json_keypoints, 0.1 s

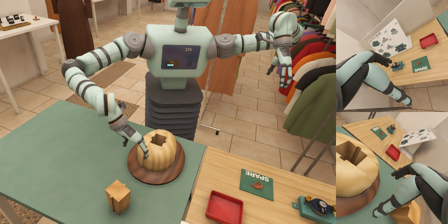R 526 -237 144, -4 4 -100, 61 79 1, 81, tips 12 -10 103, 18 86 105, 3 88 105. L 423 297 379, 0 0 -100, -100 0 0, 81, tips 13 10 103, 18 -89 104, 3 -90 105. Base. Camera 1056 -240 721, -78 16 -60, 15 99 8
{"right": {"points": [530.4, -240.9, 264.1, 495.3, -276.4, 143.9, 556.7, -196.6, 144.6], "thumb": [12.2, -9.7, 103.3], "index": [17.9, 86.3, 105.2], "middle": [2.9, 88.0, 105.1]}, "left": {"points": [423.0, 297.0, 498.7, 372.7, 297.2, 378.7, 473.3, 297.3, 378.7], "thumb": [12.7, 10.3, 103.3], "index": [17.8, -89.0, 104.3], "middle": [3.4, -89.5, 105.2]}, "base": [0.0, 0.0, 0.000]}

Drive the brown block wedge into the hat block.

{"right": {"points": [573.5, -260.8, 261.8, 538.8, -296.2, 141.6, 604.6, -220.2, 142.2], "thumb": [12.4, -9.4, 102.9], "index": [18.0, 89.0, 104.2], "middle": [2.9, 87.4, 105.0]}, "left": {"points": [422.6, 297.5, 498.8, 372.3, 297.6, 378.8, 472.9, 297.7, 378.8]}, "base": [-0.1, 0.1, 0.000]}
